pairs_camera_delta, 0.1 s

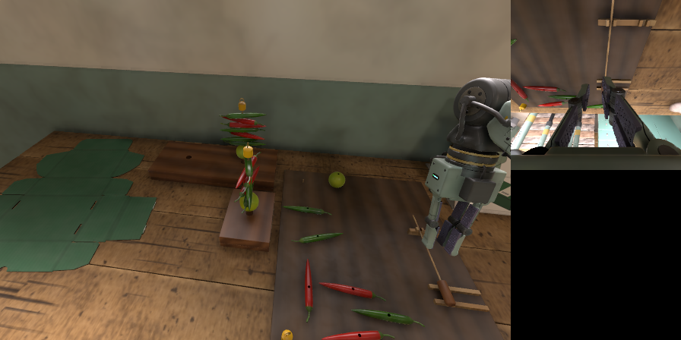R 340 128 463, -6 93 36, 99 10 -10, 21. Base. Camera 1358, 0 -76 -65

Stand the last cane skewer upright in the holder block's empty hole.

position x=+16 y=+24 z=+4 rotation rx=+0.0 ry=+0.1 rz=-0.3
